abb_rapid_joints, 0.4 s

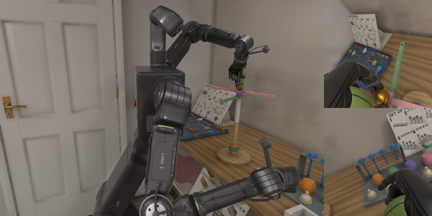R joints -17 29 23 120 81 -57 23, 398 -255 971, 19 85 -49, 98 -19 4, 47, tips 15 4 125, 16 89 126, 6 43 74, -10 40 66, -21 39 60. L joints 142 19 -127 98 112 -96 134, 459 157 1202, 3 -8 -100, -26 -96 7, 25, tips 15 -26 125, 21 -67 126, 5 -66 125, -10 -40 66, -21 -39 60. Torso joints 475. Base. Camera -79 -857 1383, 13 95 -27, 99 -14 0
T_ROB_R: MoveAbsJ [-17.3,29.3,22.9,120.2,81.0,-57.2,23.1], vmax, fine, tool0;
T_ROB_R: g_MoveTo 47.3;
T_ROB_R: Set_thumb [15.3,3.9,124.8];
T_ROB_R: Set_index [15.5,89.0,125.6];
T_ROB_R: Set_middle [6.3,43.3,74.2];
T_ROB_R: Set_ring [-9.8,39.9,66.4];
T_ROB_R: Set_little [-21.3,39.3,60.1];
T_ROB_L: MoveAbsJ [142.0,18.7,-126.5,97.6,112.0,-95.6,134.0], vmax, fine, tool0;
T_ROB_L: g_MoveTo 25.4;
T_ROB_L: Set_thumb [15.4,-26.1,124.8];
T_ROB_L: Set_index [20.6,-66.8,125.9];
T_ROB_L: Set_middle [4.7,-66.2,125.5];
T_ROB_L: Set_ring [-9.7,-40.2,66.3];
T_ROB_L: Set_little [-21.3,-39.2,59.7];
Set_torso [474.7];
Set_base [0.0,0.0,0.0];

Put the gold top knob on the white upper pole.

T_ROB_R: MoveAbsJ [-17.3,29.2,22.9,120.4,80.9,-57.2,23.2], vmax, fine, tool0;
T_ROB_R: g_MoveTo 46.8;
T_ROB_R: Set_thumb [15.5,4.4,124.8];
T_ROB_R: Set_index [15.5,88.9,125.6];
T_ROB_R: Set_middle [6.3,43.2,74.2];
T_ROB_R: Set_ring [-9.8,39.9,65.5];
T_ROB_R: Set_little [-21.0,39.3,60.2];
T_ROB_L: MoveAbsJ [143.0,23.4,-125.1,103.4,106.0,-90.3,123.0], vmax, fine, tool0;
T_ROB_L: g_MoveTo 10.7;
T_ROB_L: Set_thumb [16.7,-38.9,121.8];
T_ROB_L: Set_index [20.1,-56.9,123.5];
T_ROB_L: Set_middle [4.8,-64.2,125.0];
T_ROB_L: Set_ring [-9.7,-40.3,66.4];
T_ROB_L: Set_little [-20.7,-39.2,59.7];
